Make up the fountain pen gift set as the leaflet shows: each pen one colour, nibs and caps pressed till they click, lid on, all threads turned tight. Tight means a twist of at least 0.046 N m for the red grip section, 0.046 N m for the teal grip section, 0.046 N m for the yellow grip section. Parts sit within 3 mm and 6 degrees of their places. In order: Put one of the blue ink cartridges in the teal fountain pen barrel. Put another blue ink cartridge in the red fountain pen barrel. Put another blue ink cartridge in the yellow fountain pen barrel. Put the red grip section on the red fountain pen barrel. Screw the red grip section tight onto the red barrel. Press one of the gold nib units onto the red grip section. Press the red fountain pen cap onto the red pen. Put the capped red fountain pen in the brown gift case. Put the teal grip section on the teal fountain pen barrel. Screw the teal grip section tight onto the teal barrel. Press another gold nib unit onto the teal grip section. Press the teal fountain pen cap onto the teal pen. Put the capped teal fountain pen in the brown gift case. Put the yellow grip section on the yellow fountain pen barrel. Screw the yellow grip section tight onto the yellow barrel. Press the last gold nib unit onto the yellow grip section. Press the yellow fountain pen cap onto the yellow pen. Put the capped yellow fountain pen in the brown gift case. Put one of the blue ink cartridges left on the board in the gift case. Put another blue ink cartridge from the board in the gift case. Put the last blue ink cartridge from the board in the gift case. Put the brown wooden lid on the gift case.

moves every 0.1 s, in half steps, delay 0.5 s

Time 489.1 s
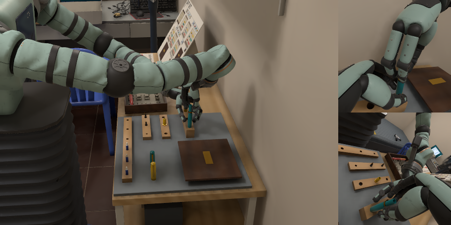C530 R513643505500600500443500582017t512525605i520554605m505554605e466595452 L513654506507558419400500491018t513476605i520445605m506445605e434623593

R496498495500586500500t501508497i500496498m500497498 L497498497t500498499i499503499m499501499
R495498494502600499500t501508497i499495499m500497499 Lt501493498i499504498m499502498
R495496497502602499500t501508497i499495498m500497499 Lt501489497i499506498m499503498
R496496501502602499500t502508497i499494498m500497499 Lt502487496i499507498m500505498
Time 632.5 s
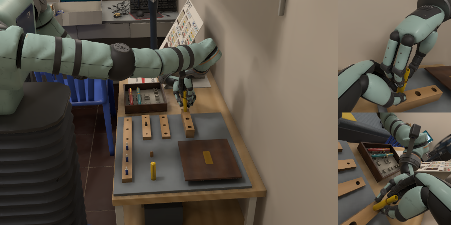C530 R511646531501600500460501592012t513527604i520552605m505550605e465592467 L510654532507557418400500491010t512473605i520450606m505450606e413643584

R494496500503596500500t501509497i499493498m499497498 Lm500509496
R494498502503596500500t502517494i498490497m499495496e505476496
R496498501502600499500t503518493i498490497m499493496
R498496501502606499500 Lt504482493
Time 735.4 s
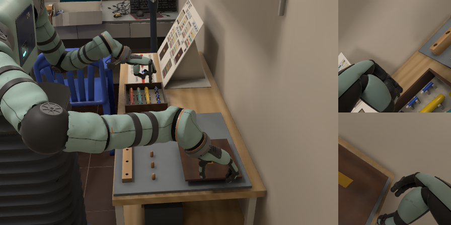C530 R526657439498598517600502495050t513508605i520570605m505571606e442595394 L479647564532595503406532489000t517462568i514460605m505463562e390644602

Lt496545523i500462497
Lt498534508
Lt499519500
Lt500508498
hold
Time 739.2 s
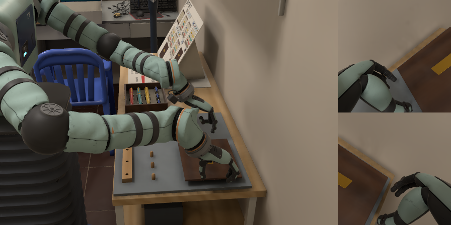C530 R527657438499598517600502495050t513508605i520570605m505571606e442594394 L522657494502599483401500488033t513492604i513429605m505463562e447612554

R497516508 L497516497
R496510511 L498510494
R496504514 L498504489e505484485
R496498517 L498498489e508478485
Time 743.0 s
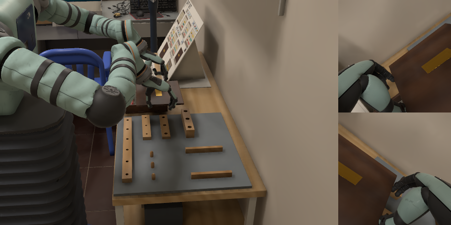C530 R488645516499599514600502497050t512508604i520570605m505571606e462604438 L483646564503598481401500484028t505487604i510428605m505463560e410608629

R489542515 L490542503t507503501
R495534504i503502500 L496534495497502500500i503503501m500500501
R497516500 L498518491m500500501
R497502503t508501500i500504500m500499500 L497502490
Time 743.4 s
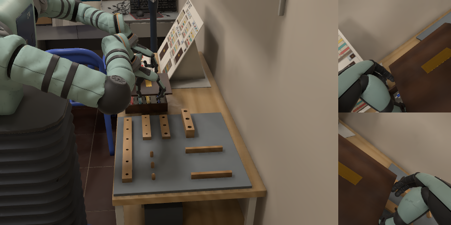C530 R479646533498599513600502498050t512508604i520570605m505571606e462606453 L474647580503598481401500484029t505487604i510427605m505463558e395600638

R495498504t501507500i498500500m500497499 Lm500500501
Rt500511499i498497500m500495499 Lt506503500
Rt501511499m500495499 L497498490i502502500
R498502494502500499500t502505500m500498500 L497502487t505502500
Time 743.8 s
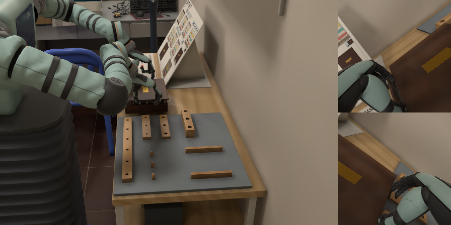C530 R478654535498599514600502499050t514508605i522571606m505571606e460610454 L472656583502598480401499484030t506488604i510428605m505464560e392603637

R498508489t503500500i501496499m500501500 L496506483500500497500
R499508490t503496500m500503500 L495506485
R497504497t503496500i501498500 L496504493500500500500
R497502500t503497500 L499502496
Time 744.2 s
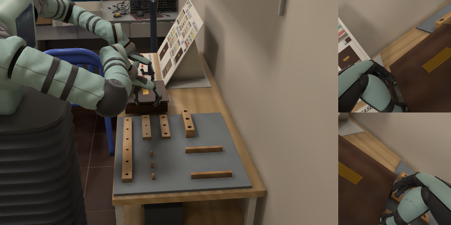C530 R477655535498599514600502499043t510514604i519572606m505567605e460610454 L472656583502598480401499484030t508489604i511429605m505464561e392603637

R497504500t503497500m500501500 L499502496
R499504498i501500500 L499502496
R499504498m500501501 L497502497
Rt503498501
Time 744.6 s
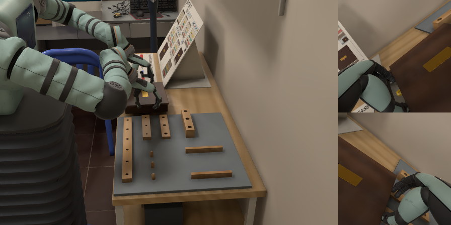C530 R478657533498599514600502499042t510514604i519569605m505568605e460611452 L472658581503598480401500484031t509490604i511430605m505464561e392606636

Rt503498501i501501500
hold
hold
R497498503499500496500 L503498500499502496500
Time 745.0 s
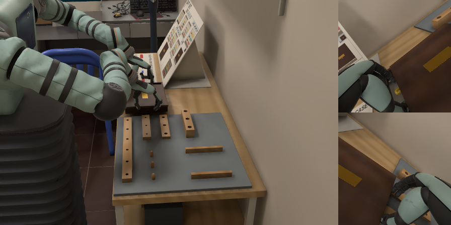C530 R478658533498599514600502499045t510512604i519569605m505569605e459611452 L472659581503598480401500484031t509490604i512430605m505464561e392606636

R498496504498502494500 L505500503
R498498504m500501500 L503500500499502496500
R498500501t502498500 L500500497
R499500498502500499500
hold
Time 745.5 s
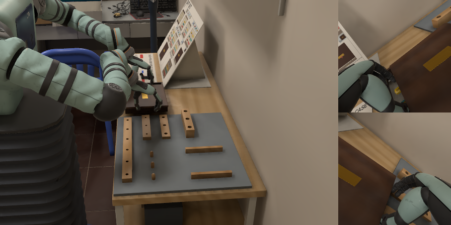C530 R478658533499599514600501499046t510511604i519569605m505570606e459612452 L472660581503598480401500484031t510491604i512430605m505464561e391606636

L499496496
hold
hold
Rt502498500i501501500 L498496501t503501500i501499500m500500501
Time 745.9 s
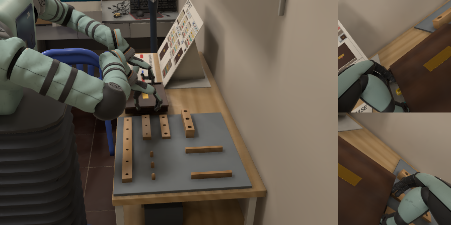C530 R478659534501599513600499498047t510511604i519569605m505570606e459612453 L473660582505598479401502486031t510491604i512430605m505464561e391607636

R497498497t502497500i501503500m500502500 L497494505t503502500i501498500
Rt502496500 L498490504t502503500i500497500m500500502
Rt502496500i500503500 L497482500m500500501
R497496505 L499470498t501502500
R496498514t502497500 L499462498
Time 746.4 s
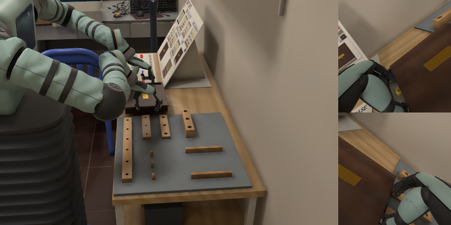C530 R478659534501599514600499498047t511510604i519569605m505570606e459612453 L473660583506598479401503486031t511491604i512430605m505464561e391606636

R494498518t502497500 L496458498t502501501
R496498520 L494454502t504501501
R496496520t504497500 L486450515t507500501
R494496518t505498500i501500500e501494520 L477448528t508499501
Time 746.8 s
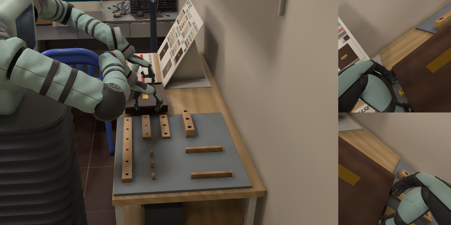C530 R478659534501599514600499498053t511507604i520572605m505572606e459612454 L473657583506598479401503486035t511494604i512428605m505464562e391604637

R495496512t506499501 L473452533t508499500
R496496511t502500500 L475460532t501499500
R498498510t500501500 L480468525t498499500
R497498508t499502500 L486476517
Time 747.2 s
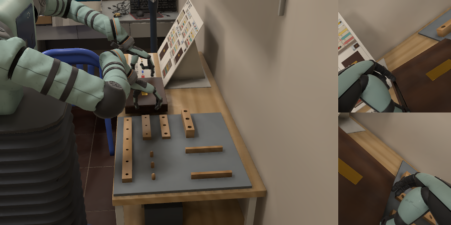C530 R478659539501599514600499498055t510505604i520573605m505572606e458612458 L471648586506598479401503486037t509496604i512427605m505464562e389595640

R498498504t499502500 L492484509
hold
hold
Ri499500500
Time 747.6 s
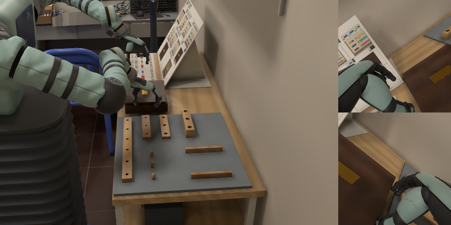C530 R477659542501599514600499498056t514504604i520573605m505572606e458612461 L466639593506598479401503486036t514494605i512427605m505464562e383580643

hold
hold
hold
Rt502502500
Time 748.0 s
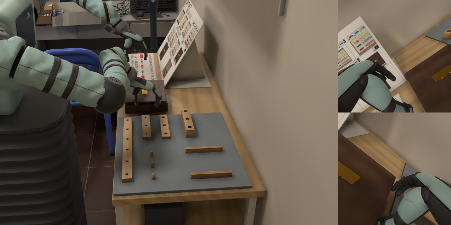C530 R477659542501599514600499498054t511506604i520573605m505572606e458612462 L465638594506598479401503486036t513494605i512427605m505464562e382576643

R499498496i501500500 L499496496
Rt503502500
Rt502501500 L499498496
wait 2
R500498487t502498501i500502500m500502500
R500494476t502495501i500504500m500505500
R500476476t500495500 L497496497
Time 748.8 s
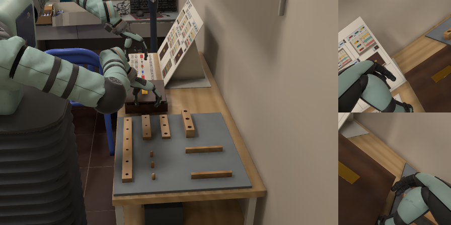C530 R477659542501599514600499498053t513507604i520573605m505572606e458612462 L466638594506598479401503486036t513494605i512427605m505464562e382577643

R494458481t499497500
R477448480t498499499e509484489
R461444479e508484491
R456446477e508488493
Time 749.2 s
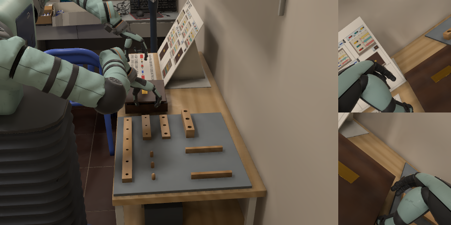C530 R477659540501599514600499498055t514506605i520573605m505573606e459612459 L466638594506598479401503486036t513494605i512427605m505464562e382577643

R461454479
R470464484
R477472488
R485484492
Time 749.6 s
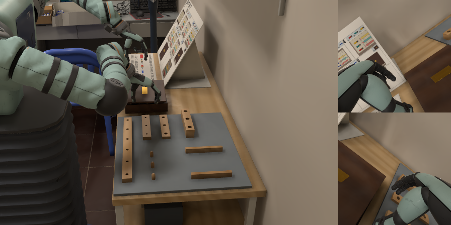C530 R474650536502599514600499498062t513502605i520576605m505577606e460609456 L466638594506598479401503486036t513494605i512427605m505464562e382577643

hold
R499496498
hold
R500500500t500504500i500497500m500497500 L499500498i501502500
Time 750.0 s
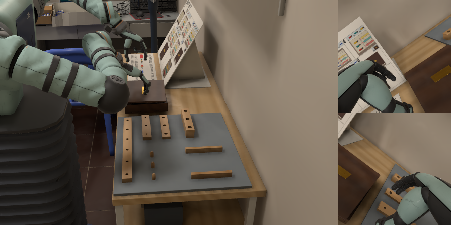C530 R467641532502599514600499498062t513502604i520576605m505577606e462607455 L466638594506598479401503486036t513494605i512427605m505464562e382577643

R515512511501502502500t500506500i500495500m500495500 L510518499503502503500
R529528525503504503500 L521536503504504505500t500495500i501507500m500500499
R539538533504506505500t500502500i500499500m500499500 L528548502505506503500t500498500i500501500m500499500
R541540533505506506500t500506500i499497500m500497499 L527552501505506503500t500498500i500504500m500500499
